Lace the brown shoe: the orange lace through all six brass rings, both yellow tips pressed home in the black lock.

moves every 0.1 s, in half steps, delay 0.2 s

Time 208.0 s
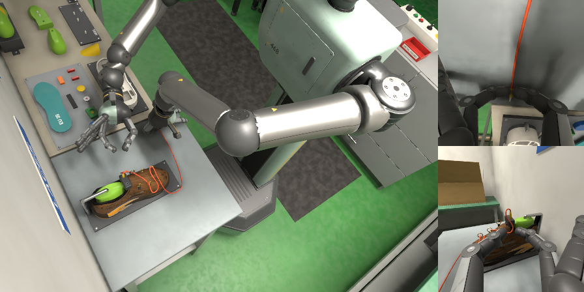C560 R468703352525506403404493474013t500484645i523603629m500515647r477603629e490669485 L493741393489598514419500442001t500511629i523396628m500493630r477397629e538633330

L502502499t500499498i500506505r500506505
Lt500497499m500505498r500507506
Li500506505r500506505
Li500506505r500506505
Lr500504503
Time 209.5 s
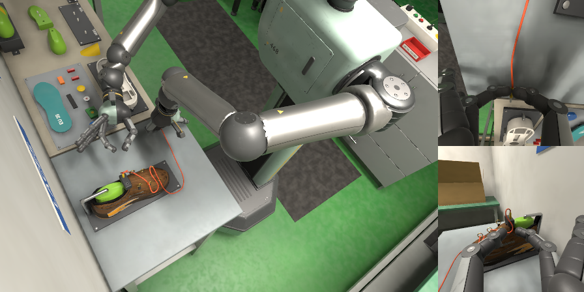C560 R468703352525506403404493474013t500484645i523603629m500515647r477603629e490669485 L497730387489599512419498442000t500511629i523408637m500493631r477410639e541623319

L550416430496502501500i500501501m500504498e544430437
L548418429494502500500t500497498i500502501m500505497e549432439
L544420424494500500500i500503502r500497498e555436444
L537424416491500499500
L527432411489502498500i500503502r500498498
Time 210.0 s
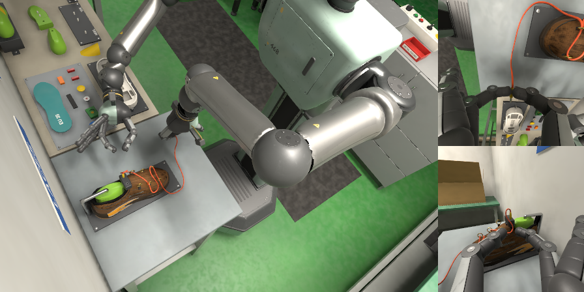C560 R468704352525506403404493474013t500484645i523603629m500515647r477603629e490669485 L509708367487599508418494442000t500511629i523411639m500493631r477410639e554605301

L523436406486502496500r500499499
L521438404486502496500
L518438403486502496500r500503502e557444476
L517442408484502497500e552432493
L509456419481502500500t500497499e535446503
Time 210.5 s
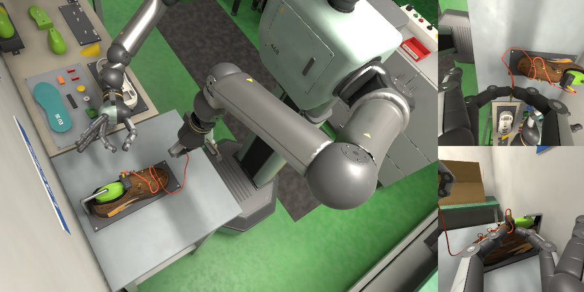C560 R468704352525506403404493474013t500484645i523603629m500515647r477603629e490669485 L515690342489599498417490445000t500511629i523414641m500493631r477408637e570591291

R504500501499498503500 L495482442479502505500t500498499i500499499m500504498e506474511
R509506503496494508500 L468524481473504513500i500498498r500500499
R515514508494486513500 L446562514465506522500i500497498r500499499
R525528513488474521500 L435582532464506525500i500497498r500499499
R536536513484468529500 L435584539466506524500
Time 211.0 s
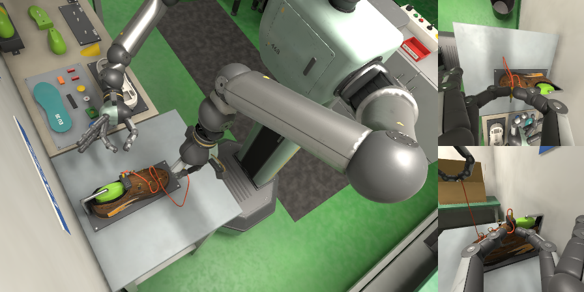C560 R470705352528506404405489471013t500484645i523603629m500515647r477603629e489668484 L512687327482596478417473451000t500511629i523413640m500493631r477411639e566585298

R539540504486472526500 L443578532473506520500
R537538492491478518500 L455566522484504514500m500504497r500501500
R533536478495488510500 L466556511t500497499i500501501m500505497r500502501e462546542
R526532470 L471550508499500504500i500503502r500503502
R518524473 L478538503t500497498i500504502r500503502
